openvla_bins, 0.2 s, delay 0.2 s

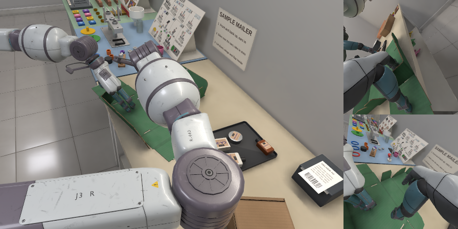R -82 -103 957, -11 67 74, 32 -68 66, 65, tips 22 1 153, 21 119 156, 8 54 93. L -226 -64 1044, 23 54 81, -67 -52 53, 119, tips 20 15 151, 29 -130 153, 5 -130 155. Base. Camera 690, 6 -73 -68

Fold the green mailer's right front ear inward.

125 147 111 129 120 107 93 128 133 120 128 122 127 128 128 128 128 128 128 128 128 128 235 129 130 127 129 128 127 128 128 128 128 128 128
